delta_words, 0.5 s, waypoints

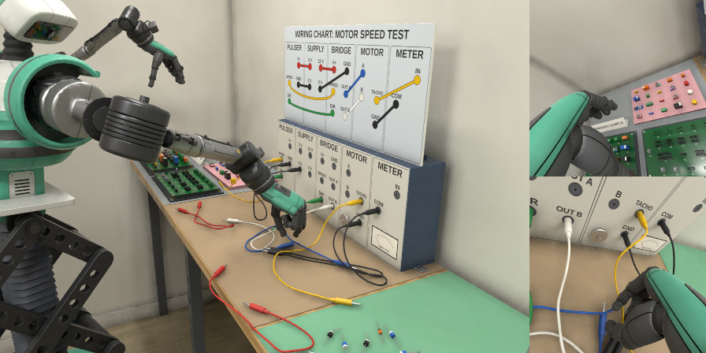R 56 464 992, 2 99 10, 99 0 -16, 5, tips 15 32 124, 16 62 125, 7 43 74, -10 40 66, -21 39 60. L -321 156 1489, 0 100 0, -70 0 -71, 96, tips 15 12 123, 21 -106 124, 4 -106 125, -13 -107 122, -28 -104 102. Base. Camera 510, 0 31 95, 100 1 0

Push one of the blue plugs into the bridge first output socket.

R right 3 down 30 away 20 ccw 1 close 3t500502499i500498499m500500500r500500501l499500499 L right 1 down 1 tipaway 0 B500500500
